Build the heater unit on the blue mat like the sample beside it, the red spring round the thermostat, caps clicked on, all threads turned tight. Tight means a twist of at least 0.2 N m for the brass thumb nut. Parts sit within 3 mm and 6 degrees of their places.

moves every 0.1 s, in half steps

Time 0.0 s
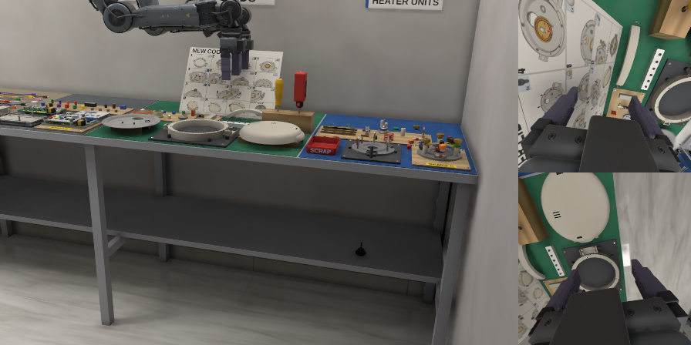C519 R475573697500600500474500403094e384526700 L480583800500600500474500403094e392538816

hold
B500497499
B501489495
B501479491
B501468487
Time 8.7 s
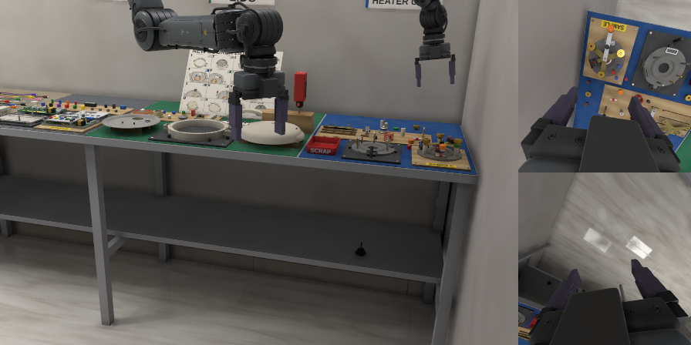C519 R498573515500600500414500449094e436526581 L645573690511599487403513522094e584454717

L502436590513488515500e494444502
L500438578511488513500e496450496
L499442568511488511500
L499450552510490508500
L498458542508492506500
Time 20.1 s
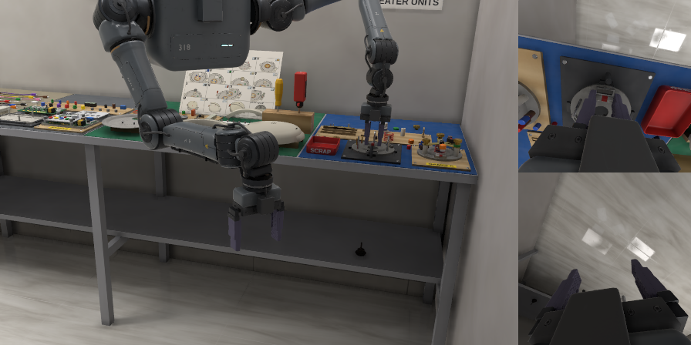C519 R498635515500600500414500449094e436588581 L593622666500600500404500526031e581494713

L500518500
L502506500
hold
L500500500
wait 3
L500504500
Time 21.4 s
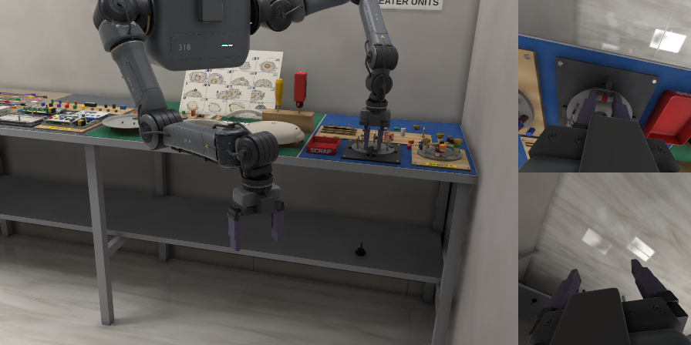C519 R498635515500600500414500449094e436588581 L592625666500600500403500525031e583499714

hold
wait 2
L500500500500500500510
L500500500500500500508
hold
hold
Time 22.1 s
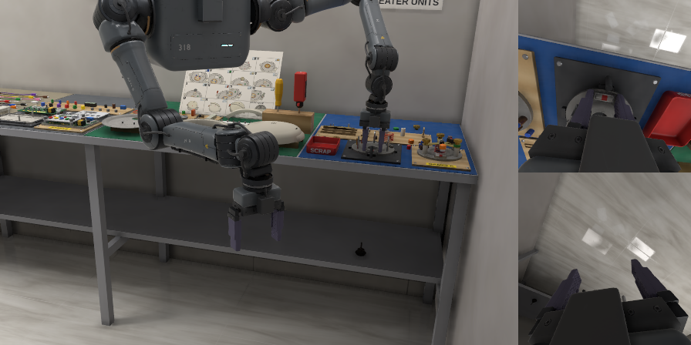C519 R498635515500600500414500449094e436588581 L592626666500600500403500525041e583500714

hold
hold
L500486500
L500462500e490456492
L513440513500500500474
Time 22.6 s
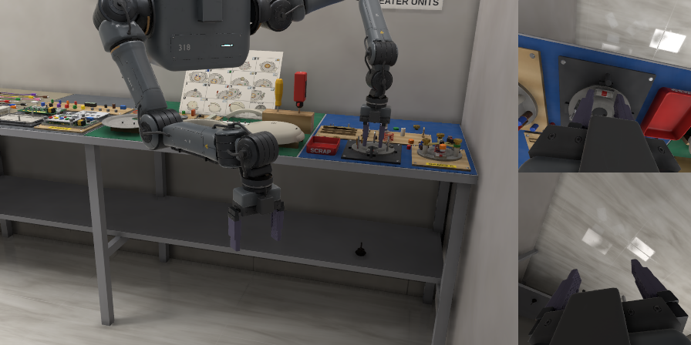C519 R498635515500600500414500449094e436588581 L593620666500600500403500525032e582495713

L534430534
L555444557
L574474576
L584494586
L586500590
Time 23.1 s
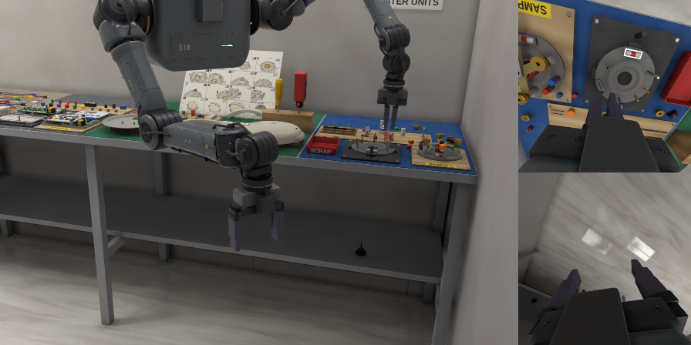C519 R498635515500600500414500449094e436588581 L609611683500600500403500525013e575481714

L586500590500502500500
L586500588
L586500588e514524497
L586500588e518530495
L584502588e520542497
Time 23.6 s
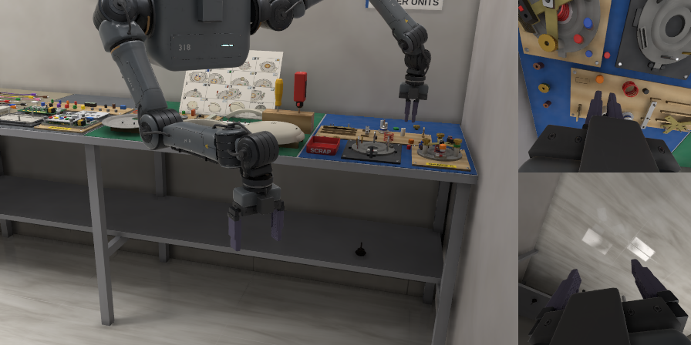C519 R498635515500600500414500449094e436588581 L633611708499600500404499526013e578487714

L584500586e522552497
L576500578
L567500565
L548506548
L527516527
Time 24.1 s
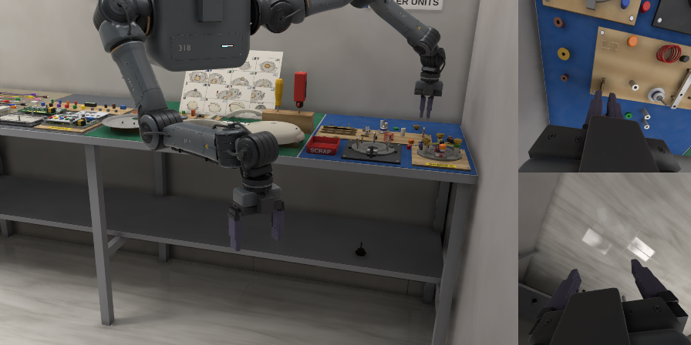C519 R498635515500600500414500449094e436588581 L652612728499600500404499526013e584502713

L511518511
hold
L502502500
L502500500
hold
hold
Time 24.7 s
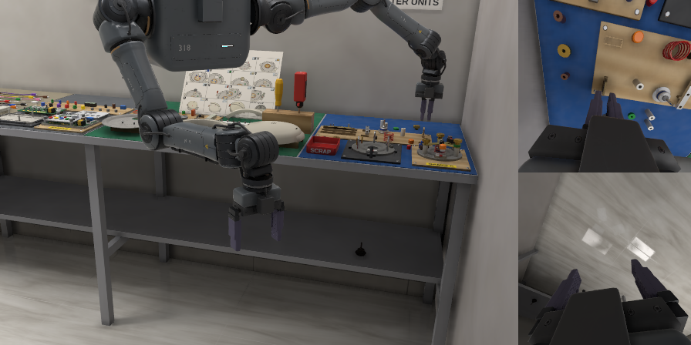C519 R498635515500600500414500449094e436588581 L653614729500600500404500526013e584505713

L500518500
L500538498500498500500
L498550498
L500548500
L500534502
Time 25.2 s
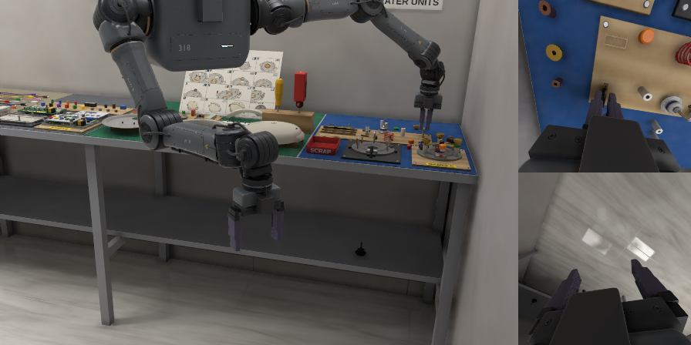C519 R498635515500600500414500449094e436588581 L653624728499600500403499525013e586514713

L500520502
L502510498
hold
hold
L502500500500500500487
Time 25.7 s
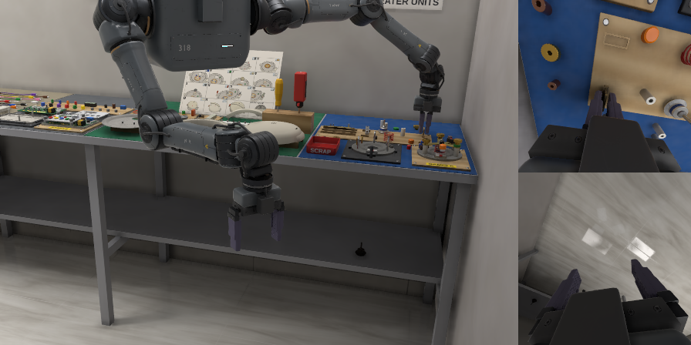C519 R498635515500600500414500449094e436588581 L653626728500600500403500525013e586516713

hold
hold
hold
hold
hold
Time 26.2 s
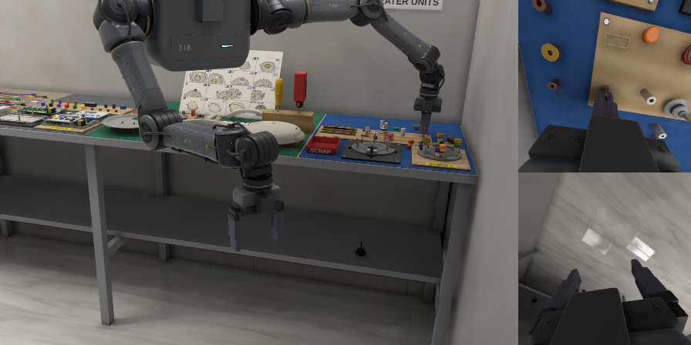C519 R498635515500600500414500449094e436588581 L653626728500600500403500525003e586516713

hold
hold
L498476498e498472500
L494454492500498500500e494440500
L472456467500490500500e488420501
L441472445500480500500e482416505
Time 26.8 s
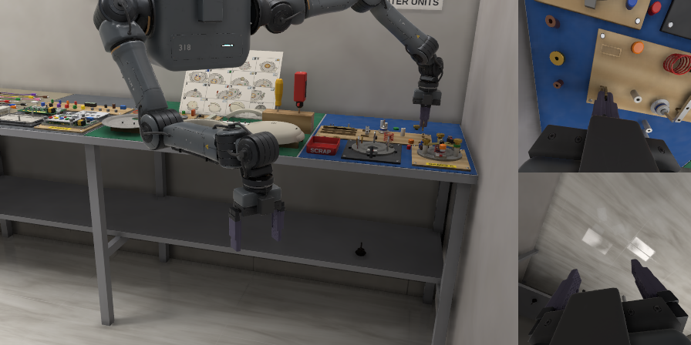C519 R498635515500600500414500449094e436588581 L649619723500600500402500520003e585505713

L424484426500474500500
L418494418500472502500
L416500414500472502500
L416500412500472502500
L418500414498474502500
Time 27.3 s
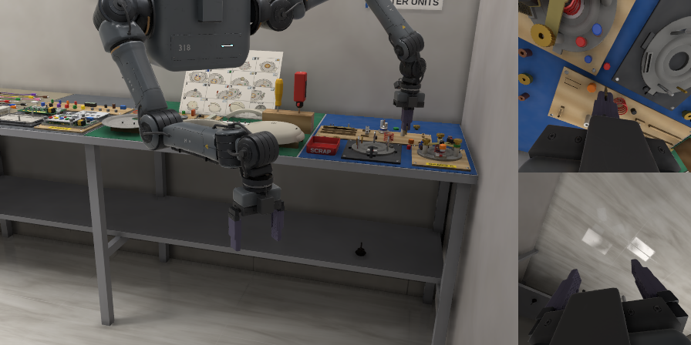C519 R498635515500600500414500449094e436588581 L626617700500600500400500493003e579490715

L424500418498474500500
L433502429500478500500
L445502441500482502500e500496496
L464508462500486502500
L483518481500490500500
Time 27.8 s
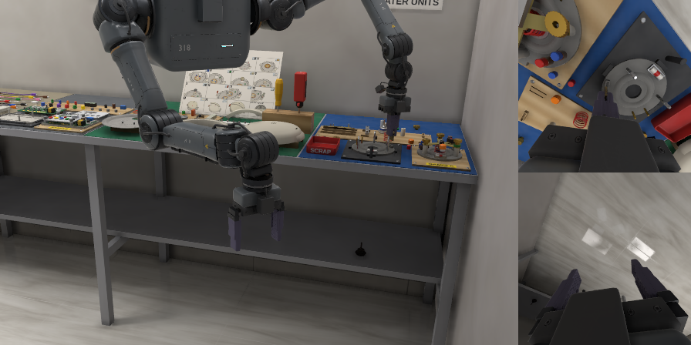C519 R498635515500600500414500449094e436588581 L612618685500600500403500475003e578488716

L494516494500494500500
hold
L502500500
L500500500
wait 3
L502502500
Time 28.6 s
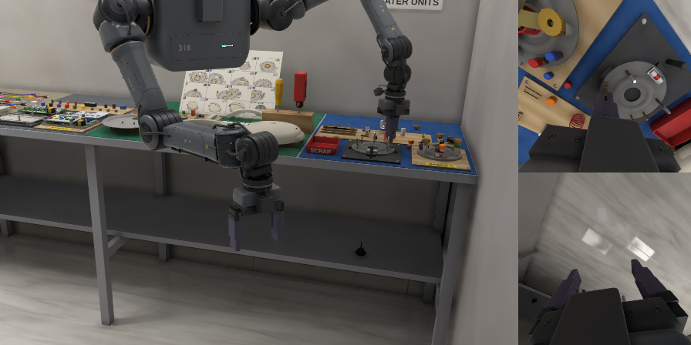C519 R498635515500600500414500449094e436588581 L611620684500600500404500474003e579490716

L502506500
L500510500498500500500
L500510500
L500510500
L500508500
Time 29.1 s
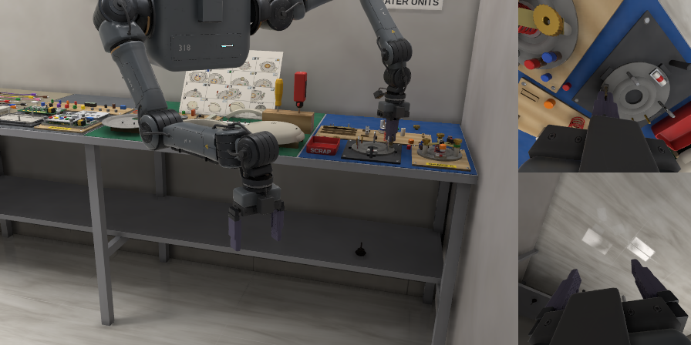C519 R498635515500600500414500449094e436588581 L611623684500600499404500474003e579492716

L500508500
L500510500
L500506500
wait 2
L500502500500500500510
hold
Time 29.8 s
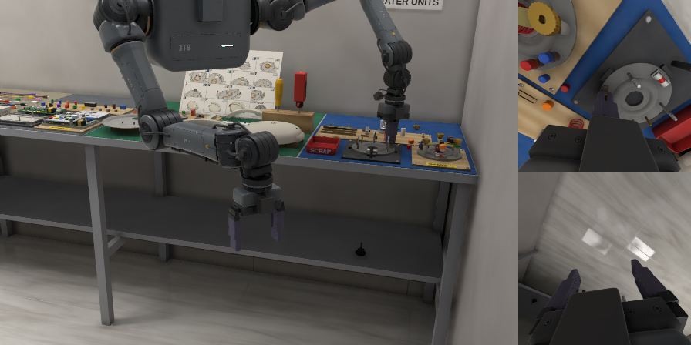C519 R498635515500600500414500449094e436588581 L611624684500600499404500474003e580493716

hold
hold
L500490500
L500466500
L518450503500492498508
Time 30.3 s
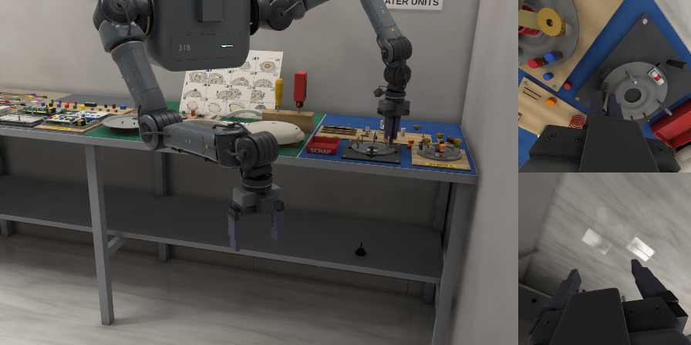C519 R498635515500600500414500449094e436588581 L612619684500600499404500473019e579490716

L560452509498474494500
L595464517496456492500
L615482520494446490500
L623496520493442488500
L625500520491442488500
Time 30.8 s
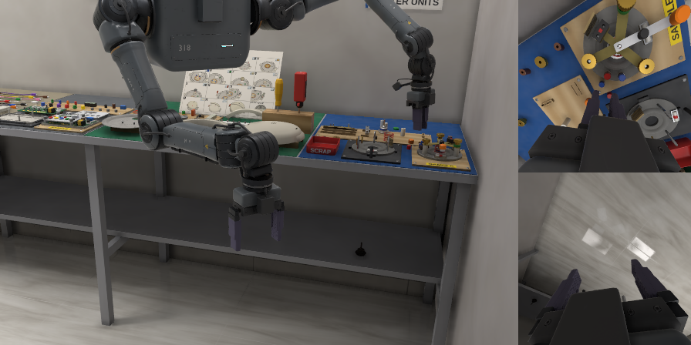C519 R498635515500600500414500449094e436588581 L640613689510599496426505433021e579494718

L623500518491444488500
L621500518491446488500
L609502515489450489500
L589508514489456489500
L555520515492464494500
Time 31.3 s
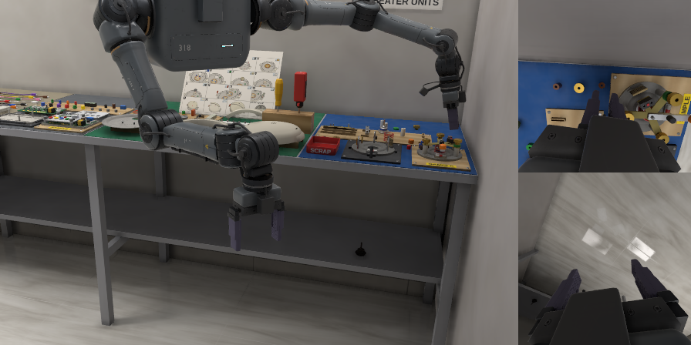C519 R498635515500600500414500449094e436588581 L669613694522597493465501406021e585521716

L520532507496476498500
L506528496496488498500
L504514500498494498500
L502504500
hold
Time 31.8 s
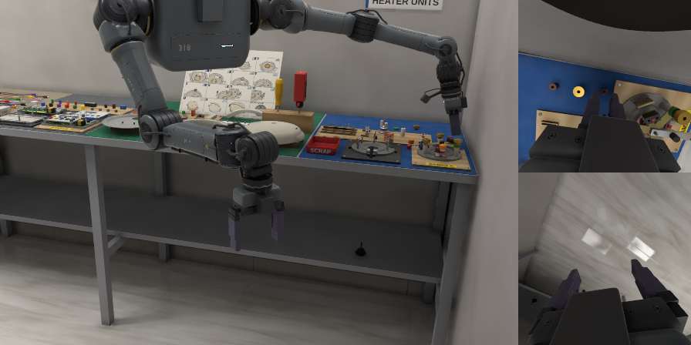C519 R498635515500600500414500449094e436588581 L670618694523597493474499403021e585531714

hold
hold
L504518500
L508538498
L508548496
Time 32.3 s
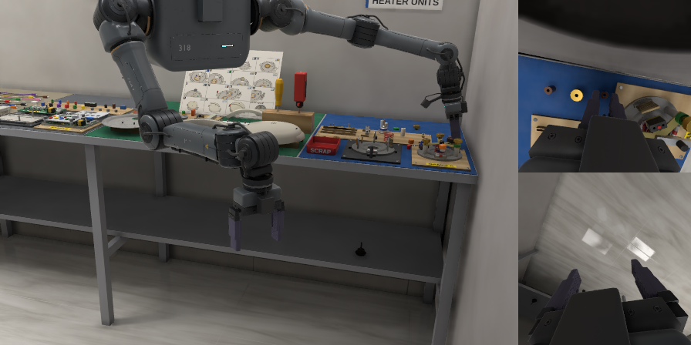C519 R498635515500600500414500449094e436588581 L671624694523597493474499403021e585535711

L510544496
L510534498
L506520498
L502508500
R500500500 L500502500
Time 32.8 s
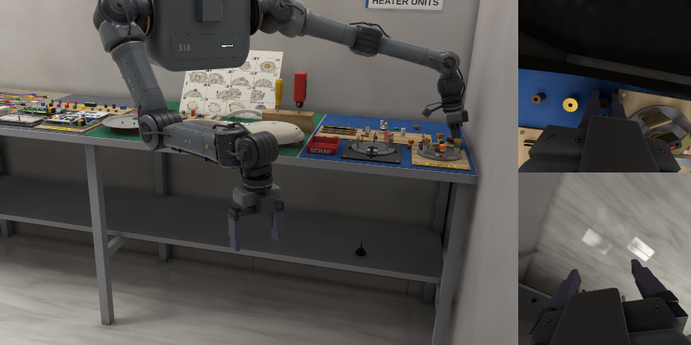C519 R498635515500600500414500449094e436588581 L673630693523597493474499403021e586541703

hold
L502500500500500500487
hold
hold
hold
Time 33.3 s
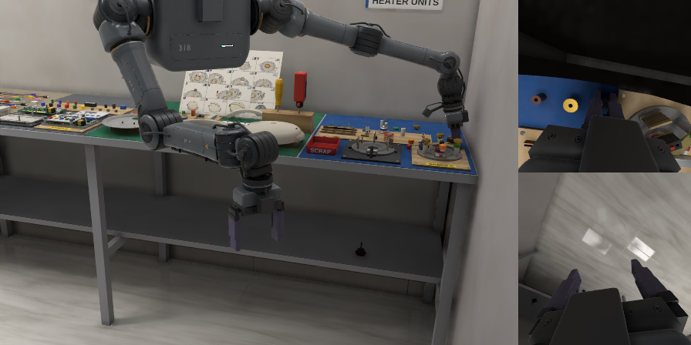C519 R498635515500600500414500449094e436588581 L673630693523597493474499403015e587541702

hold
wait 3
L498474500
L498448502
L492440504500500498500
L480446499e489418562
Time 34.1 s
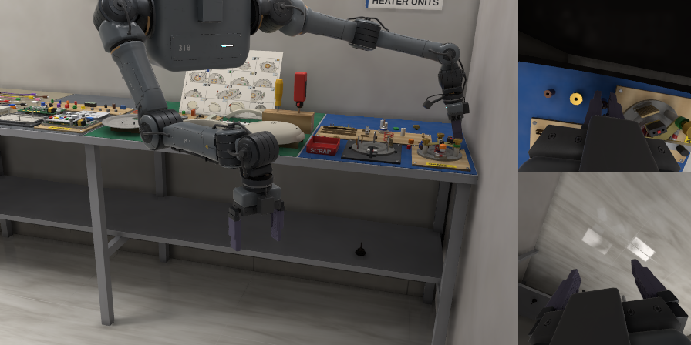C519 R498635515500600500414500449094e436588581 L672621694524597493474500403015e585535710

L470452495500504500500e494382544
L460460492e493364522
L440480491500506502500e488374509
L424498496500506504500e482400507
L416502496498506502500
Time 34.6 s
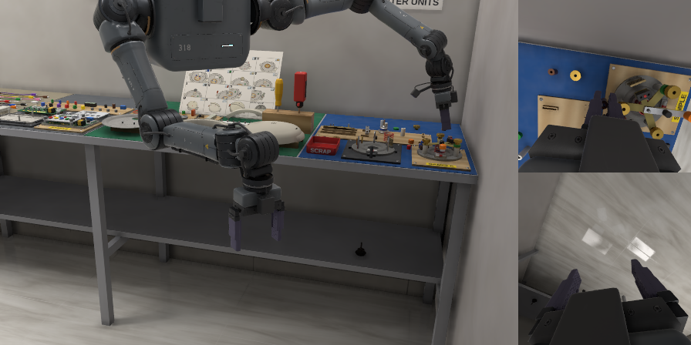C519 R498635515500600500414500449094e436588581 L659613692523597493470500405015e582503717

L402500491498508500500
L386500490500508500500
L374502490500510502500
L372502490500512502500
L374500488500510502500
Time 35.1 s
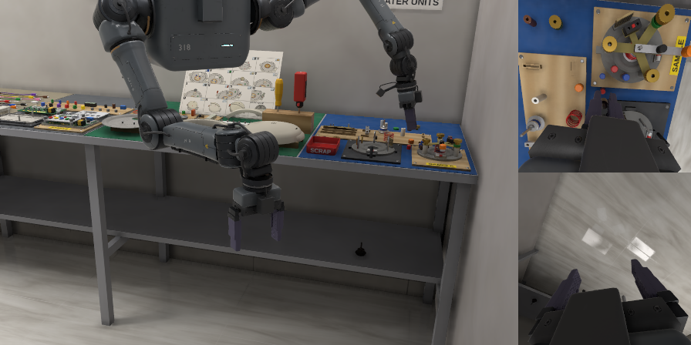C519 R498635515500600500414500449094e436588581 L631613690523597491463500407015e573485722

L374500488500510502500
L376500488500512500500e476462501
L378500490498512500500e478468499
L390502491498508502500
L408504491500508502500
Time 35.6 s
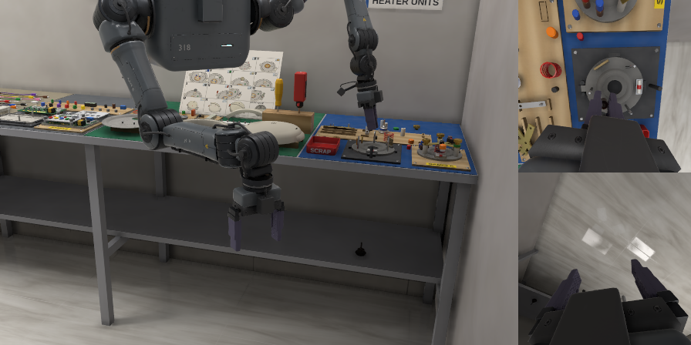C519 R498635515500600500414500449094e436588581 L597613688522597488454500411015e566476723

L442518495
L474530497500504500500
L492524500500504500500
L500510500
hold
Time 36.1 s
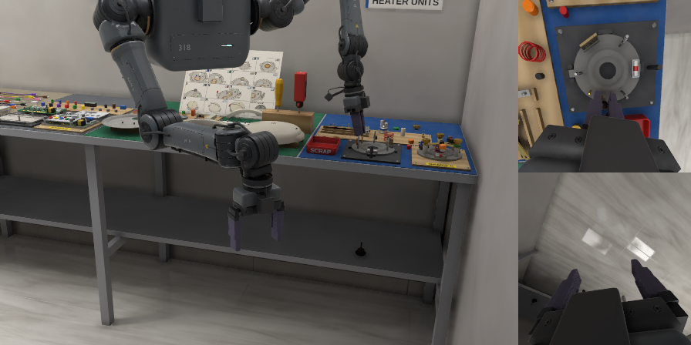C519 R498635515500600500414500449094e436588581 L586618686521597487450499413015e569479723

hold
L500500500
L500504500
L500508502
L500510502
L500510500
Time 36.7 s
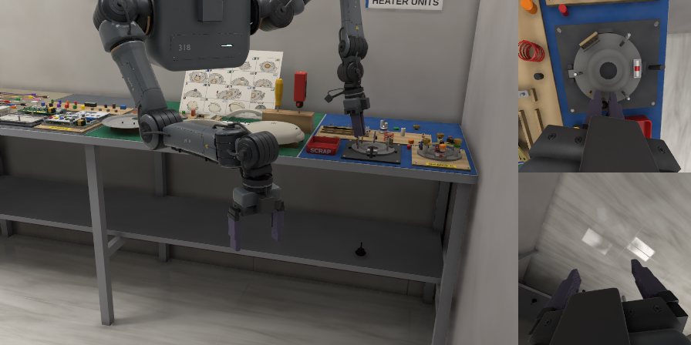C519 R498635515500600500414500449094e436588581 L586620687521597488450500413015e570481723

L500510498
L500510500
hold
hold
hold
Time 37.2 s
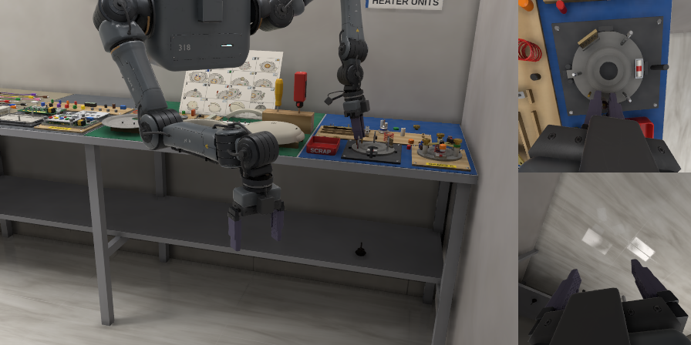C519 R498635515500600500414500449094e436588581 L586621687521597487450500413015e571483723

L500512500
L500524500
L500522500
L500514500
L500508500
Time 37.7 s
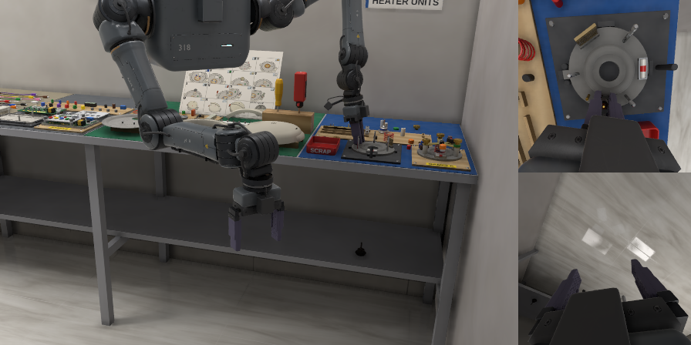C519 R498635515500600500414500449094e436588581 L586626687521597487450500413015e573487723

hold
hold
L500500500500500500510
L500500500500500500508
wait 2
L500496500
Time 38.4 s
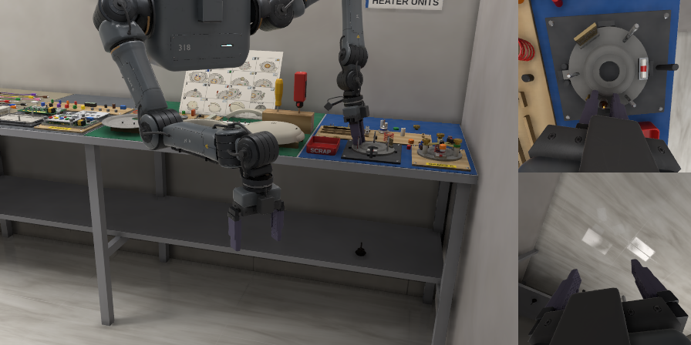C519 R498635515500600500414500449094e436588581 L586626687521597487450500413025e573487723

L500478500
L504456502
L531442512500494498500
L563442523500490496500
L588464536500486494500
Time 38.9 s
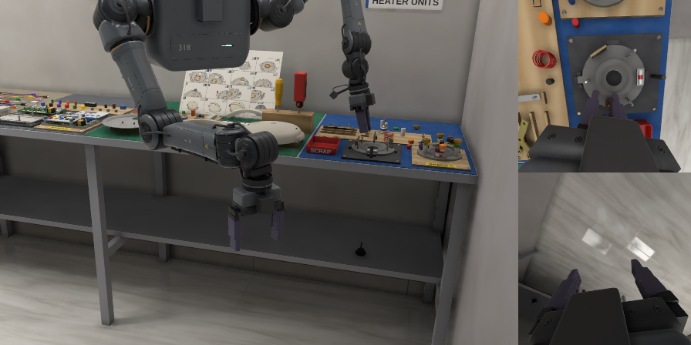C519 R498635515500600500414500449094e436588581 L593615689523597488454500411023e566476723

L604488543500482494503
L610500543498482494500
L612500544498482492500
L612498546498482492500
L610498545498482492500
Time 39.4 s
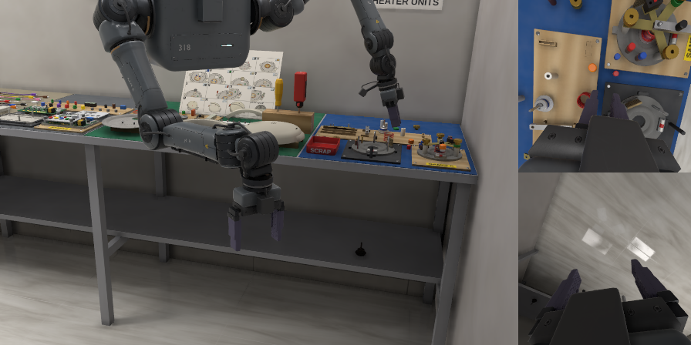C519 R498635515500600500414500449094e436588581 L620613700530595492468502405026e569481724

L610500545498482490500e522534497
L610500543498482490500e524536493
L610500543498482492500
L610498543498482492500
L604498543498482490500
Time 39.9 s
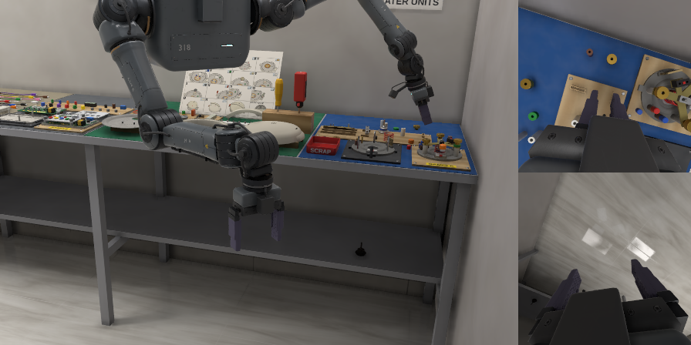C519 R498635515500600500414500449094e436588581 L654613714539592496487501401026e575493724

L596502541498484490500
L579512532498486492500
L555522523498488494500
L527526511498492496500
L508526502500496496500
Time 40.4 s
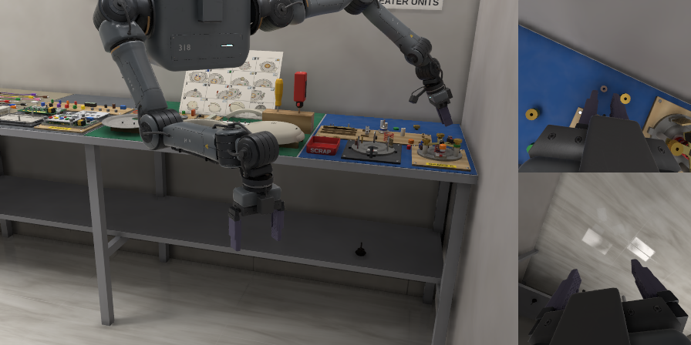C519 R498635515500600500414500449094e436588581 L672617721544590499499499400026e580508722

L502516500
hold
L500500500
hold
hold
hold
